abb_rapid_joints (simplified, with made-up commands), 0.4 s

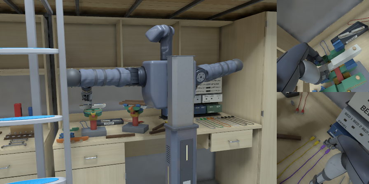R joints 15 101 -35 128 88 -36 23, 383 -325 156, -18 20 -96, 96 26 -12, 96, tips 15 -12 123, 21 106 124, 4 106 125, -13 107 122, -28 104 102. L joints 82 106 -90 130 70 -38 27, 422 401 217, 17 -7 -98, -98 12 -18, 6, tips 16 -32 124, 16 -60 126, 6 -45 64, -10 -42 57, -22 -41 52. Torso joints 677. Base. Camera -1149 638 478, 93 -35 -11, -36 -93 -2
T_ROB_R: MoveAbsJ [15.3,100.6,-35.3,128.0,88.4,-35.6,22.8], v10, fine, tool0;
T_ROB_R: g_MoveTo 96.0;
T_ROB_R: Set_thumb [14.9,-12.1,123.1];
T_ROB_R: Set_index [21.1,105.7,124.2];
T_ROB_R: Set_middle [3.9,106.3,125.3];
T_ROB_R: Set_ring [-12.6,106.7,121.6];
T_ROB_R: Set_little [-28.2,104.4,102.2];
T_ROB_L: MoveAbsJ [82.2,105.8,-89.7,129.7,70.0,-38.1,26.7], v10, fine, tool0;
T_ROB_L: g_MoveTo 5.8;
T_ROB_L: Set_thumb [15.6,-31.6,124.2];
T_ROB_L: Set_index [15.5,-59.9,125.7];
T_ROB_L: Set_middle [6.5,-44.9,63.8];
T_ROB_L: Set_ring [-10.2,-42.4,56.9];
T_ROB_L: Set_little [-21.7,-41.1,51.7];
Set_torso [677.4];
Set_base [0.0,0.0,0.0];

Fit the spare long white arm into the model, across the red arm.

T_ROB_R: MoveAbsJ [15.2,100.6,-35.3,127.9,88.4,-35.6,22.7], v10, fine, tool0;
T_ROB_R: Set_thumb [14.9,-12.0,123.1];
T_ROB_L: MoveAbsJ [80.8,106.3,-92.4,129.7,66.8,-33.7,27.1], v50, fine, tool0;
T_ROB_L: g_MoveTo 0.0;
T_ROB_L: Set_thumb [16.9,-41.3,121.5];
T_ROB_L: Set_index [17.1,-50.9,122.9];
T_ROB_L: Set_middle [6.4,-44.4,63.9];
T_ROB_L: Set_ring [-10.3,-42.6,56.8];
T_ROB_L: Set_little [-21.2,-40.8,52.3];
